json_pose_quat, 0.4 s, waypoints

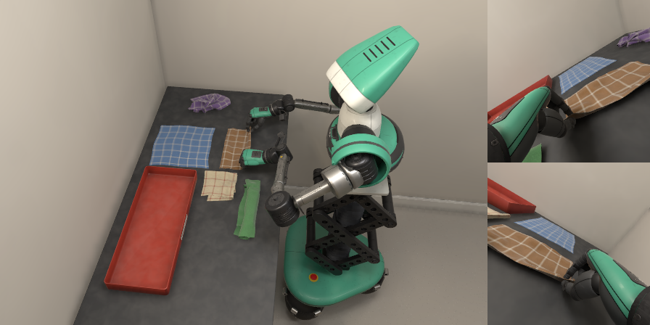R 452 -256 872, 37 18 -91, 93 -1 37, 0, tips 16 39 124, 17 53 125, 7 45 63, -10 43 56, -22 42 51. L 452 -36 872, 36 -17 -92, -93 0 -37, 0, tips 15 -40 124, 17 -53 125, 7 -45 63, -10 -43 56, -22 -42 51. Base. Camera 299 1194 2229, 8 -67 -74, -99 -12 0
{"right": {"position": [0.452, -0.256, 0.872], "rotation": [0.069, 0.681, 0.702, 0.198], "gripper": 0.000, "thumb": [0.016, 0.039, 0.124], "index": [0.017, 0.053, 0.125], "middle": [0.007, 0.045, 0.063], "ring": [-0.010, 0.043, 0.056], "little": [-0.022, 0.042, 0.051]}, "left": {"position": [0.452, -0.036, 0.872], "rotation": [0.073, -0.679, 0.705, -0.190], "gripper": 0.000, "thumb": [0.015, -0.040, 0.124], "index": [0.017, -0.053, 0.125], "middle": [0.007, -0.045, 0.063], "ring": [-0.010, -0.043, 0.056], "little": [-0.022, -0.042, 0.051]}, "base": [0.000, 0.000, 0.000]}

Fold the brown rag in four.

{"right": {"position": [0.447, -0.255, 0.871], "rotation": [0.042, 0.688, 0.703, 0.174], "gripper": 0.002, "thumb": [0.015, 0.034, 0.125], "index": [0.015, 0.059, 0.125], "middle": [0.007, 0.044, 0.071], "ring": [-0.010, 0.040, 0.065], "little": [-0.021, 0.039, 0.059]}, "left": {"position": [0.448, -0.037, 0.872], "rotation": [0.046, -0.686, 0.707, -0.164], "gripper": 0.002, "thumb": [0.015, -0.034, 0.125], "index": [0.016, -0.059, 0.126], "middle": [0.006, -0.044, 0.073], "ring": [-0.010, -0.041, 0.062], "little": [-0.021, -0.039, 0.059]}}
